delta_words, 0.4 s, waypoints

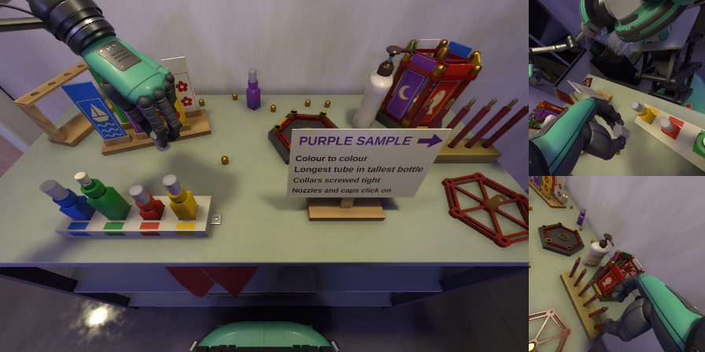R 526 172 369, -1 100 -1, -49 0 87, 38, tips 15 20 124, 23 73 125, 6 73 125, -10 40 66, -21 39 60. L -181 241 278, 1 100 1, -89 0 45, 15, tips 15 -33 124, 24 -63 125, 7 -62 125, -10 -42 56, -22 -42 52. Base. Head 0 40. Camera 1221, 0 79 62, 100 0 0

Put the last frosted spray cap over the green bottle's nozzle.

R right 0 tipright 1 open 1t500500500i500500500m500500500r500500500l500500499 L left 84 up 25 near 50 ccw 5 close 14t502482494i498512496m499508497r500498499l500500499 B500499500
